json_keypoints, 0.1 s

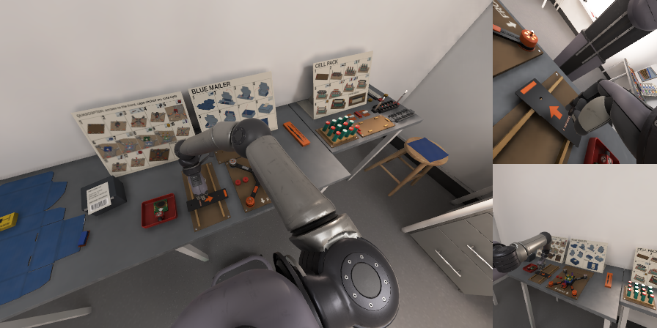R 433 19 57, 0 -1 -100, -100 2 0, 0, tips 18 37 67, 14 40 105, 5 36 62, -9 33 56. Base. Head -22 55. Camera 118 -27 665, 53 -21 -82, -38 -93 0
{"arm": {"points": [433.1, 20.0, 176.9, 442.9, 18.7, 56.9, 422.9, 19.2, 56.9], "thumb": [17.7, 37.0, 67.4], "index": [14.5, 39.9, 104.5], "middle": [4.7, 36.1, 62.5], "ring": [-8.6, 33.4, 56.0]}, "base": [0.0, 0.0, 0.000], "head": [-0.385, 0.961]}

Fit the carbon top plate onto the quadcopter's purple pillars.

{"arm": {"points": [431.8, 22.9, 161.5, 442.1, 22.8, 41.5, 422.1, 22.9, 41.5], "thumb": [18.0, 37.2, 67.7], "index": [14.3, 40.5, 105.0], "middle": [4.7, 36.1, 62.4], "ring": [-8.6, 33.5, 56.2]}}
